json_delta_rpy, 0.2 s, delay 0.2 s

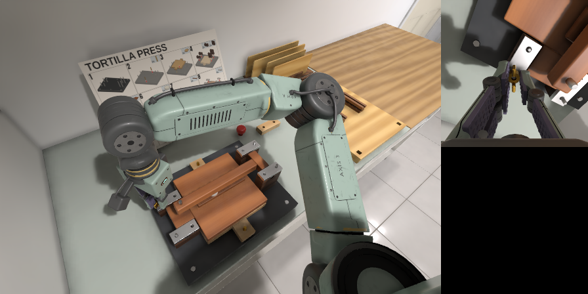R 509 288 970, -1 0 -100, -67 -74 0, 13. Base. Camera 261 218 1444, 60 -19 -78, -26 -96 3

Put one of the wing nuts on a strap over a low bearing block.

{"arm": {"grip": 0.00}}
